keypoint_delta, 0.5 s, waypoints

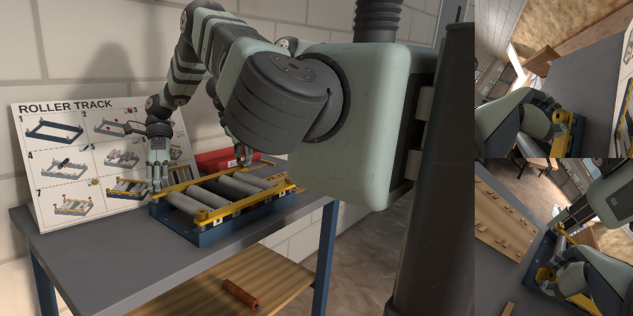R 23 300 940, 1 100 0, 50 0 -87, 22, tips 12 22 104, 20 56 106, 5 58 106, -9 36 47. L -191 299 728, 1 100 -1, -17 1 98, 23, tips 12 -21 105, 20 -57 105, 5 -56 105, -8 -36 47. Base. Camera 375, 1 29 96, 100 -2 0

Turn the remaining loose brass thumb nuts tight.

R500501499462500475537500527t501491500i500509500m500508499r500499505 L499500500491501512511500486t500506500i500492500m501491500r500502505 B500500500
